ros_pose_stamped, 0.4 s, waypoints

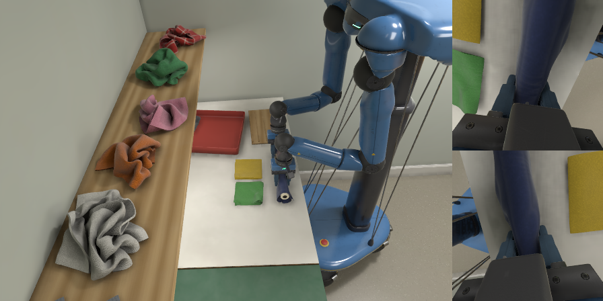R 325 1 795, 0 28 -96, 100 0 0, 36. L 326 159 792, 1 0 -100, -100 0 -1, 39. Base. Camera 473 1094 1855, 6 -73 -68, -100 -1 -8
right_pose: {position: {x: 0.3248, y: 0.0010, z: 0.7954}, orientation: {x: -0.701, y: -0.699, z: -0.101, w: 0.098}}
right_gripper: {position: 0.0363}
left_pose: {position: {x: 0.3260, y: 0.1595, z: 0.7922}, orientation: {x: -0.707, y: 0.708, z: -0.003, w: 0.001}}
left_gripper: {position: 0.0389}
base: {forward: 0.0000, left: 0.0000, turn_left: 0.000}

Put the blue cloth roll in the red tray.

right_pose: {position: {x: 0.3249, y: 0.0010, z: 0.7937}, orientation: {x: -0.701, y: -0.699, z: -0.101, w: 0.099}}
right_gripper: {position: 0.0270}
left_pose: {position: {x: 0.3254, y: 0.1598, z: 0.7901}, orientation: {x: -0.706, y: 0.708, z: -0.002, w: -0.001}}
left_gripper: {position: 0.0295}
base: {forward: -0.0001, left: 0.0001, turn_left: 0.000}
